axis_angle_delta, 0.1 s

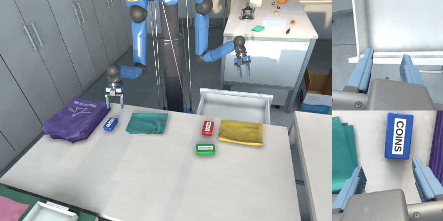R 497 -427 916, 33 -14 -93, -16 -98 9, 74. L 354 437 934, 46 10 -88, -57 -73 -38, 44. Base. Camera 1588 -155 1713, -78 3 -63, 10 99 -8

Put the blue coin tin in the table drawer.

right position: 0.3 -0.6 0.0; rotation: 0.27 0.00 -0.96 3.6
left position: 1.2 -0.7 0.6; rotation: 0.57 0.16 -0.81 6.2; gripper: 4.7
base: 0.0 0.0 0.0
